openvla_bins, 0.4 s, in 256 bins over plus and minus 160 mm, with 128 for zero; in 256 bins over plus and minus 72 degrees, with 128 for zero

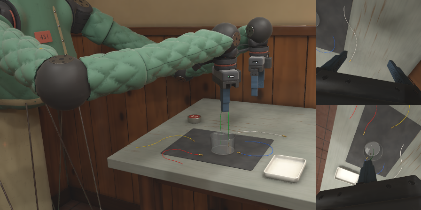R 203 7 1126, 5 96 28, -14 -27 95, 0. L 360 -59 1341, 6 96 28, 42 -28 86, 110. Camera 487, -6 -96 -28

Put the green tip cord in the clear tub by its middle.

128 151 137 129 139 131 0 128 128 128 128 128 128 255
